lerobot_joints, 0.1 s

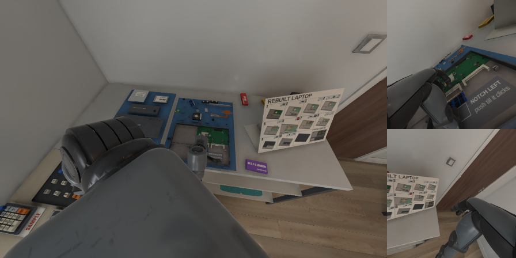R joints 59 74 -26 98 -108 88 -149, 581 -242 430, 0 0 -100, 100 0 0, 96, tips 17 -13 122, 29 106 123, 6 107 125, -18 107 121. L joints -30 31 -35 124 -41 -73 86, 358 261 26, 15 12 -98, -76 -62 -19, 31, tips 17 -14 109, 27 -79 111, 6 -44 75, -13 -40 67. Torso joints 737. Base. Head 48 55. Camera 98 53 661, 39 43 -82, 74 -68 0
{"right_j1.pos": 59.0, "right_j2.pos": 74.4, "right_j3.pos": -26.2, "right_j4.pos": 98.2, "right_j5.pos": -107.7, "right_j6.pos": 87.5, "right_j7.pos": -148.5, "right_grip.pos": 100, "right_thumb_x.pos": 16.8, "right_thumb_y.pos": -12.7, "right_thumb_z.pos": 121.9, "right_index_x.pos": 29.1, "right_index_y.pos": 106.0, "right_index_z.pos": 123.5, "right_middle_x.pos": 5.6, "right_middle_y.pos": 107.0, "right_middle_z.pos": 124.6, "right_ring_x.pos": -18.0, "right_ring_y.pos": 106.8, "right_ring_z.pos": 121.1, "left_j1.pos": -30.1, "left_j2.pos": 30.8, "left_j3.pos": -34.9, "left_j4.pos": 123.8, "left_j5.pos": -41.5, "left_j6.pos": -73.1, "left_j7.pos": 86.2, "left_grip.pos": 32, "left_thumb_x.pos": 17.2, "left_thumb_y.pos": -14.1, "left_thumb_z.pos": 109.4, "left_index_x.pos": 26.9, "left_index_y.pos": -79.2, "left_index_z.pos": 110.9, "left_middle_x.pos": 5.6, "left_middle_y.pos": -43.7, "left_middle_z.pos": 75.1, "left_ring_x.pos": -13.1, "left_ring_y.pos": -40.0, "left_ring_z.pos": 66.7, "t1.pos": 736.9, "forward.pos": 0.0, "left.pos": 0.0, "turn_left.pos": 0.0, "pan.pos": 47.5, "tilt.pos": 54.7}

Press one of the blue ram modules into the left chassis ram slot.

{"right_j1.pos": 59.0, "right_j2.pos": 74.3, "right_j3.pos": -26.3, "right_j4.pos": 98.1, "right_j5.pos": -107.7, "right_j6.pos": 87.6, "right_j7.pos": -148.5, "right_grip.pos": 100, "right_thumb_x.pos": 16.8, "right_thumb_y.pos": -12.7, "right_thumb_z.pos": 121.9, "right_index_x.pos": 29.1, "right_index_y.pos": 105.9, "right_index_z.pos": 123.5, "right_middle_x.pos": 5.6, "right_middle_y.pos": 107.0, "right_middle_z.pos": 124.6, "right_ring_x.pos": -18.0, "right_ring_y.pos": 106.8, "right_ring_z.pos": 121.1, "left_j1.pos": -30.2, "left_j2.pos": 30.8, "left_j3.pos": -34.9, "left_j4.pos": 123.5, "left_j5.pos": -41.7, "left_j6.pos": -72.9, "left_j7.pos": 86.4, "left_grip.pos": 33, "left_thumb_x.pos": 17.6, "left_thumb_y.pos": -13.5, "left_thumb_z.pos": 110.0, "left_index_x.pos": 26.8, "left_index_y.pos": -79.4, "left_index_z.pos": 111.0, "left_middle_x.pos": 5.6, "left_middle_y.pos": -43.7, "left_middle_z.pos": 75.4, "left_ring_x.pos": -13.3, "left_ring_y.pos": -40.0, "left_ring_z.pos": 66.8, "t1.pos": 736.7, "forward.pos": 0.0, "left.pos": 0.0, "turn_left.pos": 0.0, "pan.pos": 47.4, "tilt.pos": 54.7}
